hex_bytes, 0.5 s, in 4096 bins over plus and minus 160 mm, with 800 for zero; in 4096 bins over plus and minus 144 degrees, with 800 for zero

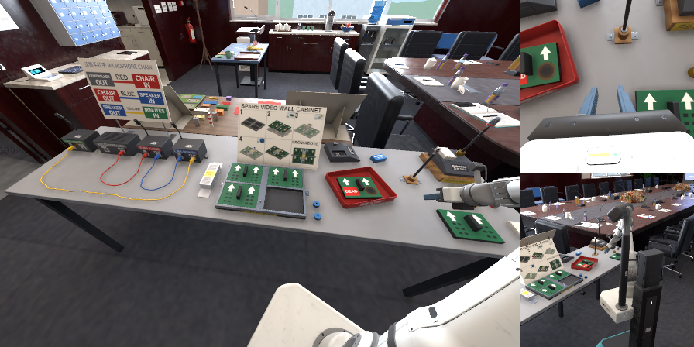R 659 535 396, 4 84 54, 100 0 -8, 34. Base. Camera 1428, 0 71 70, 100 0 0

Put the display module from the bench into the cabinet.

5FDD496C37EE80181BAFE800800800
